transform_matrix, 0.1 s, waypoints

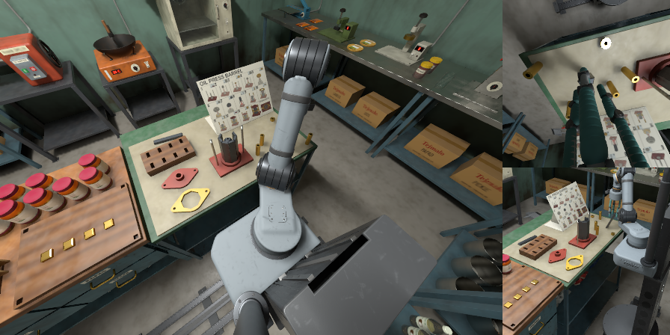R 400 -364 146, 4 -1 -100, -48 87 -3, 48. Base. Camera -2 130 746, 46 -31 -83, -56 -83 0
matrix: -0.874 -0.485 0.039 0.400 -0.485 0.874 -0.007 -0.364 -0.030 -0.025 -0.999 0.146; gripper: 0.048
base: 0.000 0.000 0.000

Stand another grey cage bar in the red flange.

matrix: -0.871 -0.489 0.041 0.422 -0.490 0.872 -0.007 -0.364 -0.032 -0.026 -0.999 0.150; gripper: 0.044
base: 0.000 0.000 -0.001
